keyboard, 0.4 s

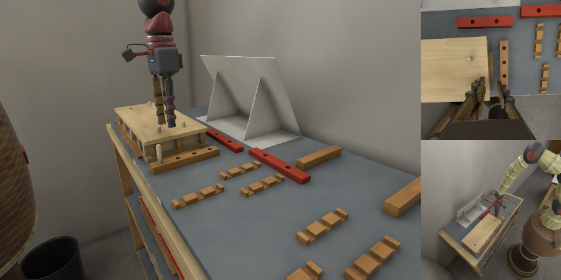R -120 180 595, -1 100 2, 51 2 -86, 28. Base. Camera 321, -1 38 92, 100 3 0

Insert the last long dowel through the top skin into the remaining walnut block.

> a18 f6 s59
